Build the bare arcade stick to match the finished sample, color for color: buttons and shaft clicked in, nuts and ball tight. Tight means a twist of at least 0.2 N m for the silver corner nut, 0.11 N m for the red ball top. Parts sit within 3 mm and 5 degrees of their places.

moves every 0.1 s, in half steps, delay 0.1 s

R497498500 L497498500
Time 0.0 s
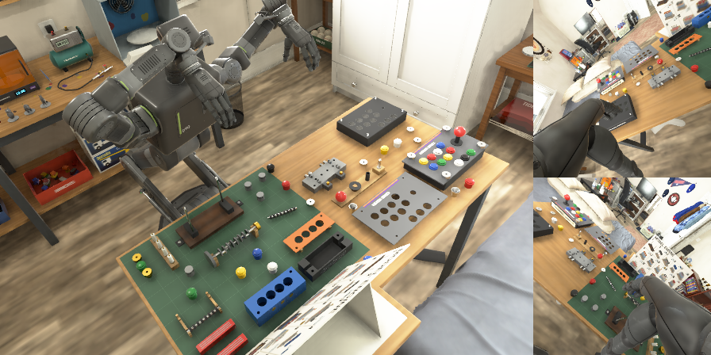C545 R448664485500600500574500433096t515488623i521606624m504606625r487607622l472604602e378630443 L511671560500600500425500567096t515512623i521394624m504394625r487393622l472396602e491660646

R496490501e511504495 L496490501e493490504
R494474503499500499500e527506488 L494474503499500499500e480466511
R493456504e536500488 L491454503e469438516
R491444503e534492492 L491442503e464422515
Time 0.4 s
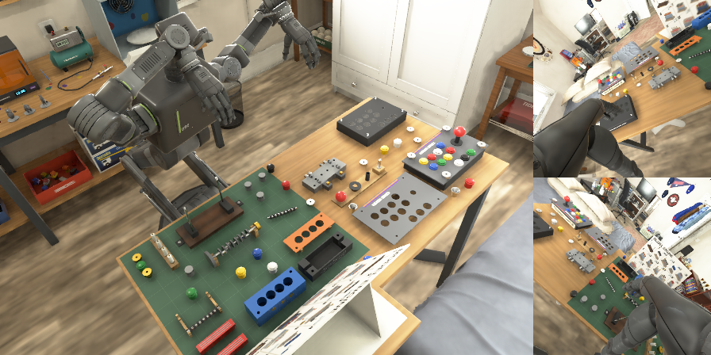C545 R447661486500600499575499433096t515488623i521606624m504606625r487607622l472604602e380631442 L511668560500600500425501567096t515512623i521394624m504394625r487393622l472396602e489657646

R494448500e525486498 L496444501e469422511
R499456499500500500500e518484499 L499454499e476430510
R501460499e514480500 L500460497e480434508
R503466497e513482499 L503466497e482436507
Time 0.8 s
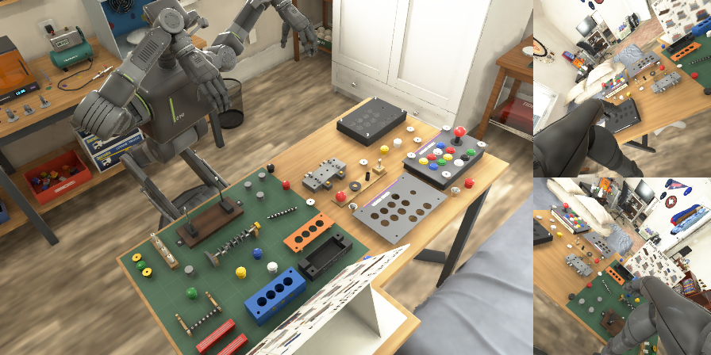C545 R447650486501600499574499433096t515488623i521606624m504606625r487607622l472604602e386628441 L510657561500600500426501567096t515512623i521394624m504394625r487393622l472396602e483641649

R503478494501500501500e511490497 L503476494500500500500e486444505
R502494493e513504496 L501492496e493468501
Le497490500
L500500497500500500500
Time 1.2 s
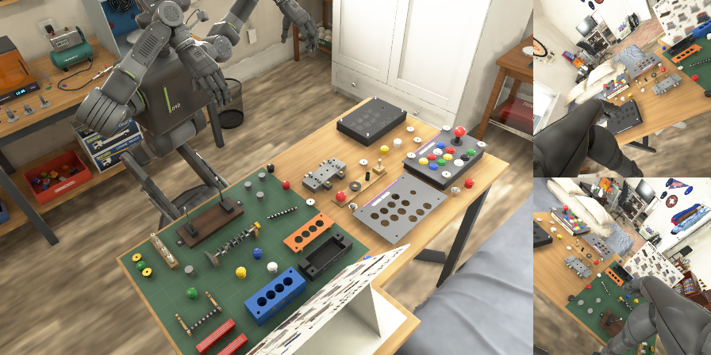C545 R447647485500600500574500433096t515488623i521606624m504606625r487607622l472604602e388626440 L511654560500600500425500567096t515512623i521394624m504394625r487393622l472396602e480630650

hold
hold
hold
B501503499
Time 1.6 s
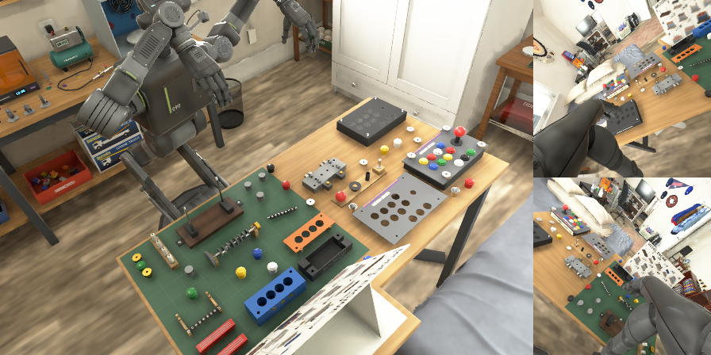C545 R448647485500600500574500433096t515488623i521606624m504606625r487607622l472604602e388627440 L511654560500600500426500567096t515512623i521394624m504394625r487393622l472396602e480630650

B505511497
B509520495
B513529493
B517537491
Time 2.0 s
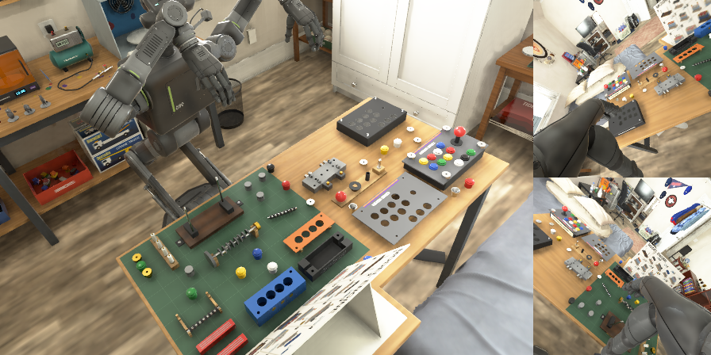C545 R452647487501600500574500432096t515488623i521606624m504606625r487607622l472604602e392627442 L516653561500600500426500568096t515512623i521394624m504394625r487393622l472396602e485630651

B520543489
B522549487
B524554486
B526558485
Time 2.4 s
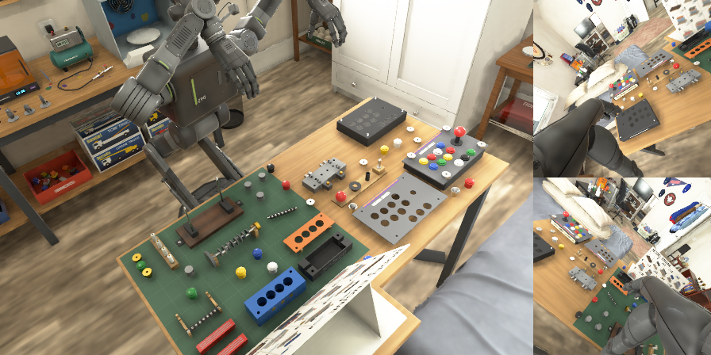C545 R470647494500600500571500430096t515488623i521606624m504606625r487607622l472604602e407627450 L537653565500600500429500570096t515512623i521394624m504394625r487393622l472396602e506630656

B528559485
B529562484
B528561484
B527559485
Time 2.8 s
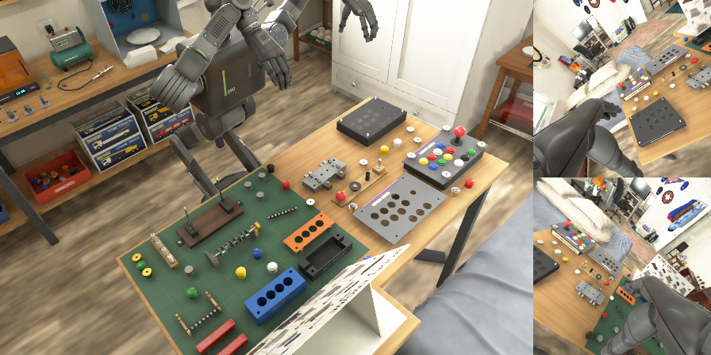C545 R494647502500600500568500427096t515488623i521606624m504606625r487607622l472604602e428627461 L564654570500600500432500573096t515512623i521394624m504394625r487393622l472396602e537630662

B526556486
B524553486
B521547488
B518541489
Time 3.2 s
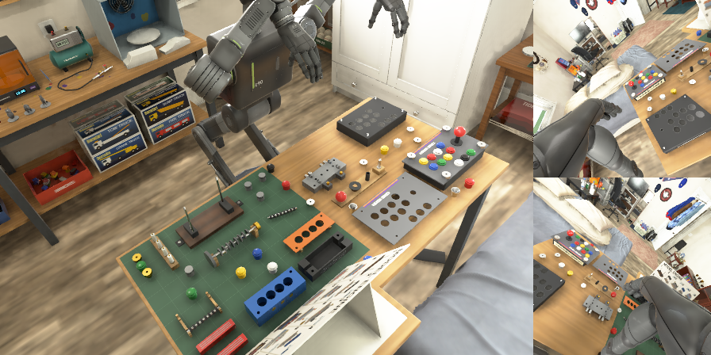C545 R516647507500600500565500424096t515488623i521606624m504606625r487607622l472604602e448627469 L589654573500600500435500576096t515512623i521394624m504394625r487393622l472396602e567630666

B515533491
B512525493
B507516496
B503507499
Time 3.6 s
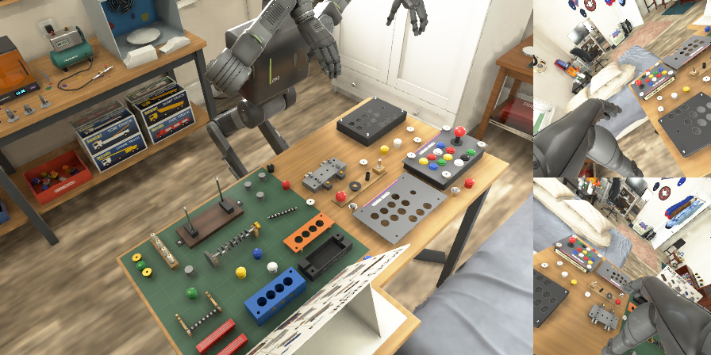C545 R528647510500600500563500422096t515488623i521606624m504606625r487607622l472604602e461627474 L603654574500600500437500578096t515512623i521394624m504394625r487393622l472396602e585629667

hold
hold
hold
hold
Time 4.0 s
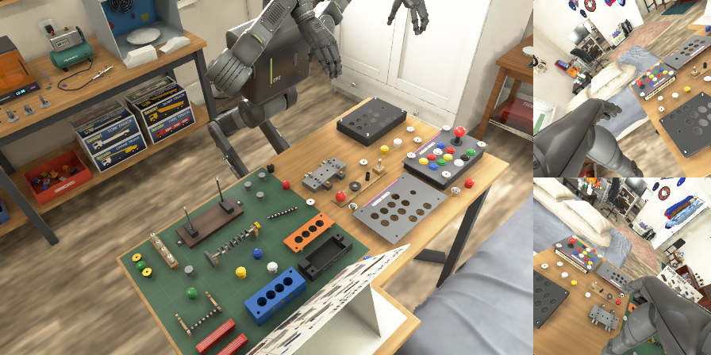C545 R528647510500600500563500422096t515488623i521606624m504606625r487607622l472604602e462627475 L603653574500600500437500578096t515512623i521394624m504394625r487393622l472396602e587629668

hold
R498498499 E496509
E490524
E486533
